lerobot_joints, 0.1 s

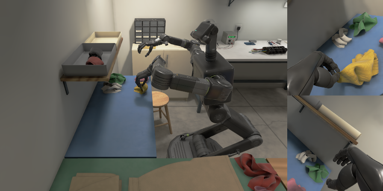R joints 113 101 -83 121 97 -36 1, 475 -389 1022, 53 19 -82, 77 28 57, 52, tips 15 13 124, 21 80 125, 4 80 125, -12 81 121, -28 83 109. L joints 115 6 -96 103 61 -84 96, 487 -93 891, 7 -1 -100, -99 9 -7, 0, tips 16 -42 123, 22 -56 125, 4 -55 124, -12 -51 122, -28 -53 109. Torso joints 169. Base. Camera 480 1033 1538, -1 -84 -55, -100 1 0
{"right_j1.pos": 112.8, "right_j2.pos": 101.4, "right_j3.pos": -83.0, "right_j4.pos": 120.7, "right_j5.pos": 97.0, "right_j6.pos": -36.0, "right_j7.pos": 0.7, "right_grip.pos": 54, "right_thumb_x.pos": 15.0, "right_thumb_y.pos": 13.4, "right_thumb_z.pos": 124.3, "right_index_x.pos": 21.1, "right_index_y.pos": 80.0, "right_index_z.pos": 125.4, "right_middle_x.pos": 4.0, "right_middle_y.pos": 80.2, "right_middle_z.pos": 125.3, "right_ring_x.pos": -12.1, "right_ring_y.pos": 81.3, "right_ring_z.pos": 121.4, "right_little_x.pos": -27.8, "right_little_y.pos": 83.4, "right_little_z.pos": 109.2, "left_j1.pos": 114.6, "left_j2.pos": 5.8, "left_j3.pos": -96.4, "left_j4.pos": 103.2, "left_j5.pos": 61.3, "left_j6.pos": -84.3, "left_j7.pos": 95.8, "left_grip.pos": 0, "left_thumb_x.pos": 15.8, "left_thumb_y.pos": -42.0, "left_thumb_z.pos": 122.6, "left_index_x.pos": 21.5, "left_index_y.pos": -56.3, "left_index_z.pos": 125.2, "left_middle_x.pos": 4.0, "left_middle_y.pos": -55.1, "left_middle_z.pos": 124.2, "left_ring_x.pos": -12.1, "left_ring_y.pos": -51.4, "left_ring_z.pos": 121.8, "left_little_x.pos": -28.1, "left_little_y.pos": -52.6, "left_little_z.pos": 109.2, "t1.pos": 169.5, "forward.pos": 0.0, "left.pos": 0.0, "turn_left.pos": 0.0}

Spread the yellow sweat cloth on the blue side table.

{"right_j1.pos": 112.6, "right_j2.pos": 101.4, "right_j3.pos": -83.3, "right_j4.pos": 120.7, "right_j5.pos": 96.9, "right_j6.pos": -35.7, "right_j7.pos": 0.6, "right_grip.pos": 54, "right_thumb_x.pos": 15.1, "right_thumb_y.pos": 13.7, "right_thumb_z.pos": 124.3, "right_index_x.pos": 21.1, "right_index_y.pos": 80.1, "right_index_z.pos": 125.4, "right_middle_x.pos": 3.8, "right_middle_y.pos": 79.7, "right_middle_z.pos": 125.6, "right_ring_x.pos": -12.1, "right_ring_y.pos": 82.0, "right_ring_z.pos": 121.3, "right_little_x.pos": -28.0, "right_little_y.pos": 84.2, "right_little_z.pos": 108.8, "left_j1.pos": 117.5, "left_j2.pos": 10.1, "left_j3.pos": -95.0, "left_j4.pos": 106.8, "left_j5.pos": 62.9, "left_j6.pos": -84.0, "left_j7.pos": 93.3, "left_grip.pos": 0, "left_thumb_x.pos": 16.5, "left_thumb_y.pos": -51.1, "left_thumb_z.pos": 119.6, "left_index_x.pos": 20.2, "left_index_y.pos": -49.5, "left_index_z.pos": 123.0, "left_middle_x.pos": 4.1, "left_middle_y.pos": -52.7, "left_middle_z.pos": 123.2, "left_ring_x.pos": -12.1, "left_ring_y.pos": -51.2, "left_ring_z.pos": 121.8, "left_little_x.pos": -28.0, "left_little_y.pos": -52.5, "left_little_z.pos": 109.2, "t1.pos": 171.1, "forward.pos": 0.0, "left.pos": 0.0, "turn_left.pos": 0.0}
